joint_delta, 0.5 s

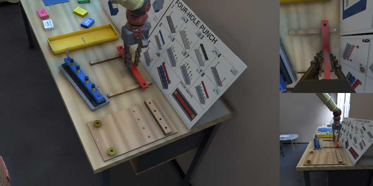R joints -24 77 17 36 0 49 -61, 750 321 38, 0 0 -100, 100 -9 0, 23. Torso joints 404. Camera 264 -408 869, 39 52 -76, 85 -51 9

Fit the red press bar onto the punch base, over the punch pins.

R484305578659500458477490
